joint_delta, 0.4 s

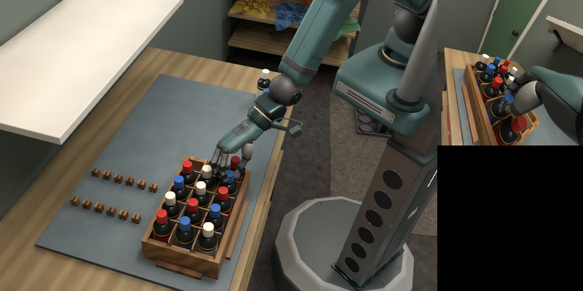R joints -85 38 115 -23 14, 92 588 947, -13 23 -96, 29 94 19, 16, tips 15 30 124, 21 60 126, 4 62 126. Torso joints 698. Base. Camera -409 1058 1690, 55 -47 -69, -62 -78 4

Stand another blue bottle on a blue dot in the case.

R500500500500500510t500494500i500506500m500506500 B500500500
